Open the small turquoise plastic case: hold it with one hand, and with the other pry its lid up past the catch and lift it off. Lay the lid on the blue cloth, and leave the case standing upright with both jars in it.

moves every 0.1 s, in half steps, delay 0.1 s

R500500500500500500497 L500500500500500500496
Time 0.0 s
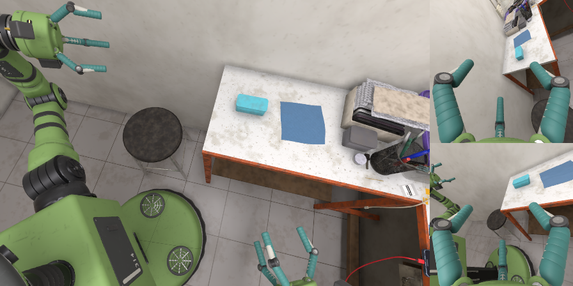C570 R535617239478526594598502522102e529665159 L445592338595528514508522403102e375644334

R501502504 L507506503500502500500
R502504511498498501494 L519518506501508497493
R504510524496494501500 L547542516501516497500
R507516539494490502500 L577568524501524494496
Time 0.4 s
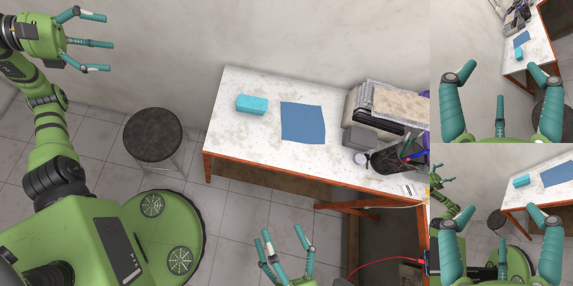C570 R535618240478527594597502522095e529665160 L447594338595528511505522403095e376645334

R506522552489488502497 L601586530504528495500
R508522558489488502494 L611592531507530493497
R505520557489488502500 L616592527508528494500
R507520556489490502500 L618592523510524493496
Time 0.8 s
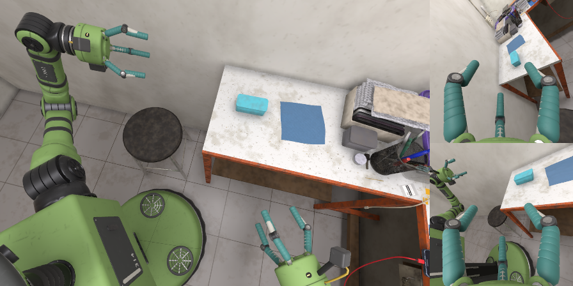C570 R537621249471532590595505529089e532663166 L464608343597525495489524404088e379654332

R505518557491492504500 L620590519512520497500
R505518557491492504500 L621590517513518498500
R505516557491492504500 L621588514514514500500
R504518558488492503497 L622590511516512499500
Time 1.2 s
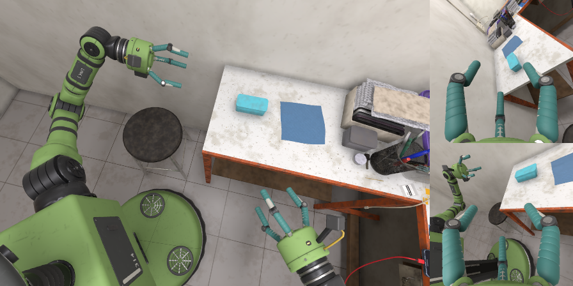C570 R538625259464536586593509535089e534660174 L486624346596524484477531408083e383657333

R504516558488494503500 L622590508517510500500e576514518
R502516559489494505500 L622590504518510502500e594526513
R502516559489496505500 L616584500519508504500e601532506
R501518558489496505500 L610578497519506506500
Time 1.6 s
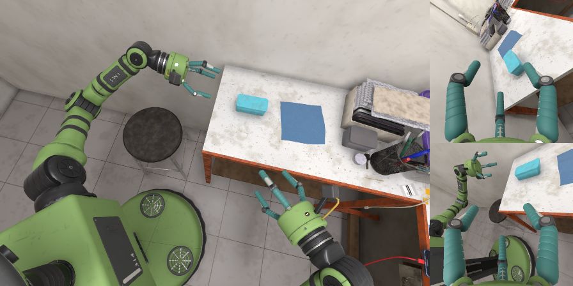C570 R538627270459541581591514538086e536656183 L508640348594526479470540413083e395658336

R500518556489496505500 L589564495516504506500
R500516553491498504500 L563544496512502504500
R499514544492498503500 L535526498
R498510533494500502500
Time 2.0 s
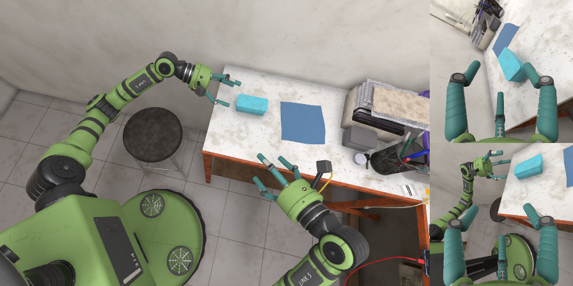C570 R538631280456545578590520539086e536653191 L522651347593531479466547418083e410663336

R498506518497500502500 L504504499
hold
hold
hold
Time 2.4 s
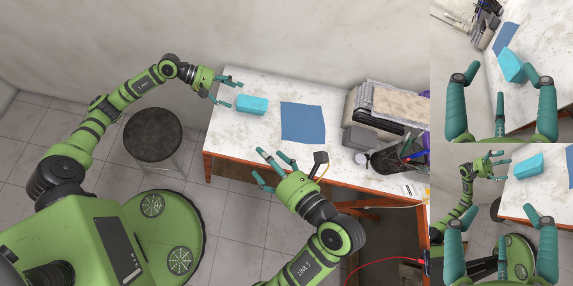C570 R538632283455547576589522539086e536652195 L524652347593531480466547419083e411663335

L514520495
L529540490
L543552485
L546544486501498502500
L540532487
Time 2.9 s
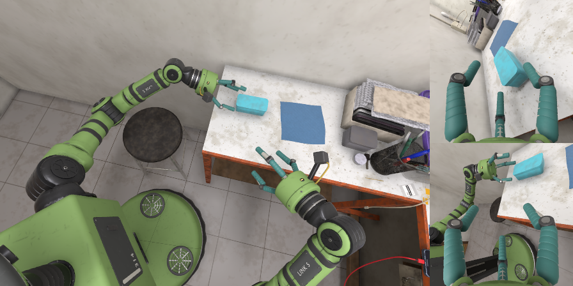C570 R538632283456547577590522539086e536652195 L528657345593531480466547419083e414666334

R500500500 L532520490
L523510494
L515506497
hold
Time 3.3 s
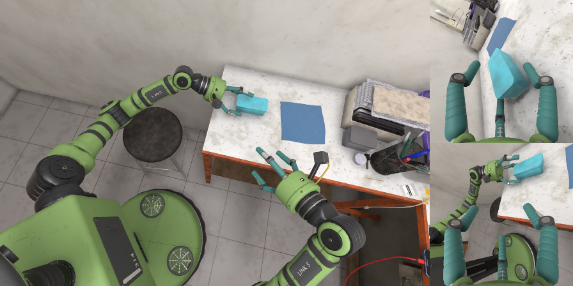C570 R538632283456547577590522539086e536652195 L534662343593532480467547419083e419667332

hold
hold
L500500500499500498463
hold
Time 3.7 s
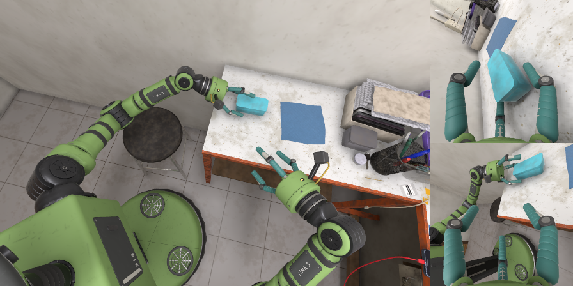C570 R538632283456547577590522539086e536652195 L535662343593532480467548419083e420667332

L500500500
hold
hold
hold
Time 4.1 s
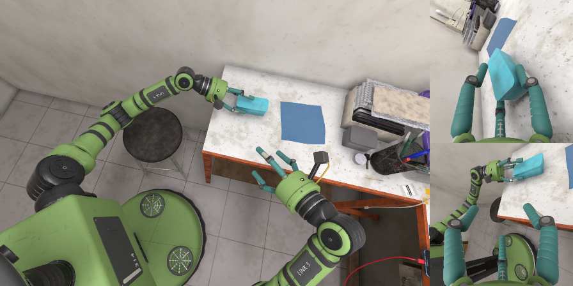C570 R538632283456547577590522539086e536652195 L535662343593531480467547418057e420668332

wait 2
R499502506498500501500 L500496500500502500500
R499504513 L497488499
R498512528495498503500 L495482496500508500500
R496520547489498505500 L492480491500516500500
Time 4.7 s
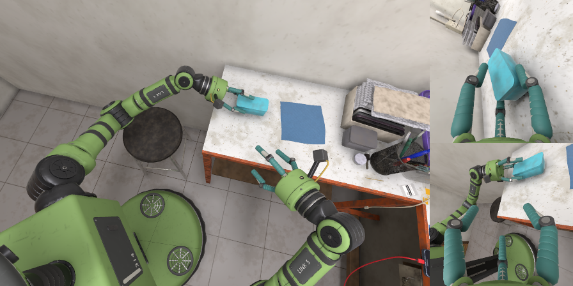C570 R538632284455547576589523539086e536651196 L535661343593531479466547419057e420667332

R493528561486498507500 L488480482500528500500
R491534569484500509500 L482482471500538500500
R489536568485502510500 L479484459500544500500
R486538565485504510500 L477488448500546500500
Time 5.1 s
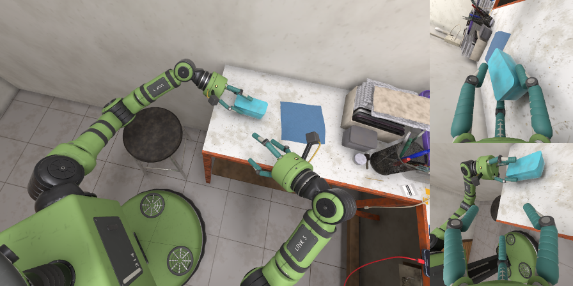C570 R537637295452551571588530538086e534648203 L532658340588532464452547426057e422665333

R486540561485504510500 L476494441500548500500
R486542553488504511500 L473498436500548500500
R488536542490504510500 L471506440500546500500
R490528528 L467512448499542498500
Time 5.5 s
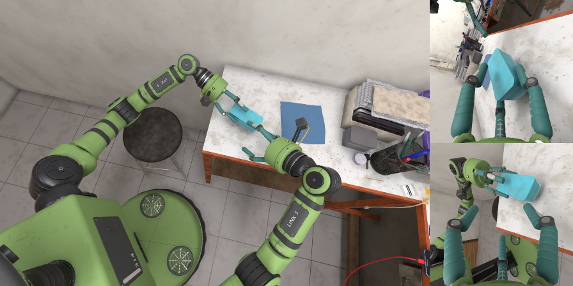C570 R534645305449553568586539533086e531645212 L528657329573532440433547443057e427663333

R495516518495502503500 L467520462499536498500
L474526479500524500500
L484524491500514500500
L492516496
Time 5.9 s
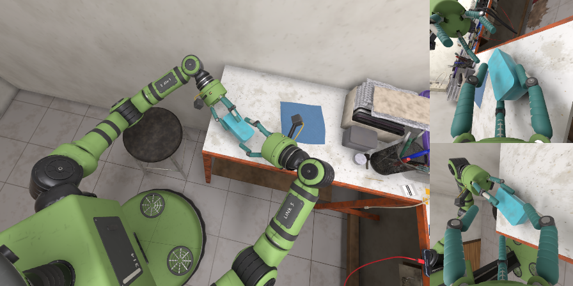C570 R533647309449554567585542531086e529645216 L523660323560531427423548457057e430663332

hold
hold
hold
R496512505
R491526511
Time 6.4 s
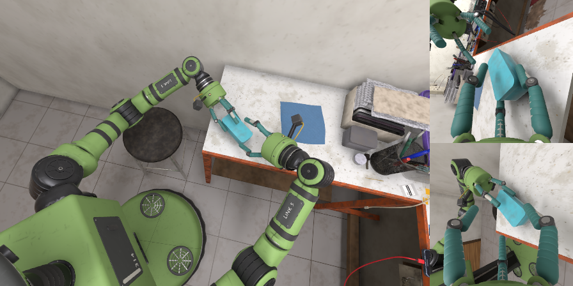C570 R533647309449554567585542531086e529645216 L522662323559531426423548458057e430664332

R487536516500498500500
R489536515
R492530513e486518512
R494526509e490516507
